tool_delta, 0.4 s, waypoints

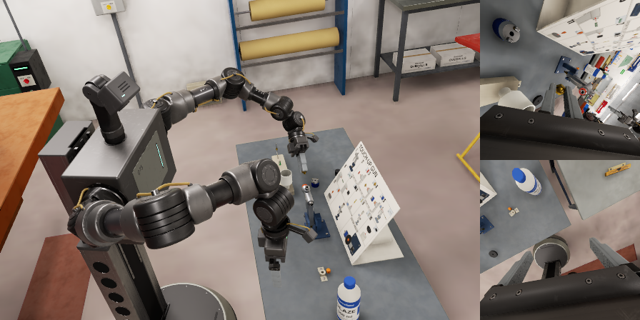R -6 892 714, 0 100 0, -17 0 -99, 110. L 123 1106 1345, 8 57 -82, 23 -81 -54, 17. Base. Camera 1967, -7 61 79, 99 12 0

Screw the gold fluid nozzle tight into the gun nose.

R500500500 L484534529459500536495 B500500500
